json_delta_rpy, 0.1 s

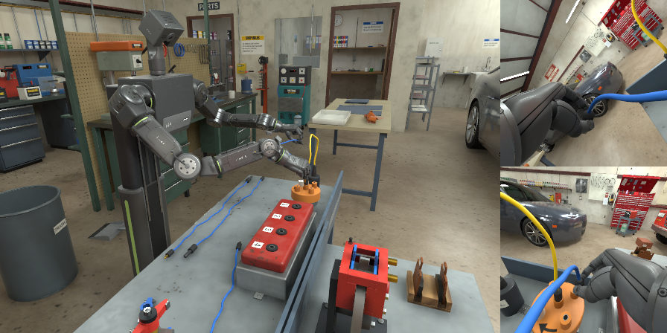R 638 88 188, 14 58 -80, 99 -11 10, 4, tips 13 28 104, 14 52 105, 6 38 53, -9 35 47, -18 35 43. L 515 473 209, 51 22 -83, -82 -17 -55, 11, tips 12 -27 104, 20 -50 105, 5 -51 105, -9 -36 47, -18 -35 43. Base. Camera 894 -1053 647, -37 86 -35, 92 39 -2

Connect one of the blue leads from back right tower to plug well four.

{"right": {"position": {"x": 4.8, "y": 2.2, "z": -0.9}, "rotation": {"roll": 0.8, "pitch": 0.7, "yaw": -0.1}, "grip": 0.00}, "left": {"position": {"x": 0.8, "y": 2.9, "z": 1.1}, "rotation": {"roll": 0.0, "pitch": 0.4, "yaw": 0.3}, "grip": 0.00}}
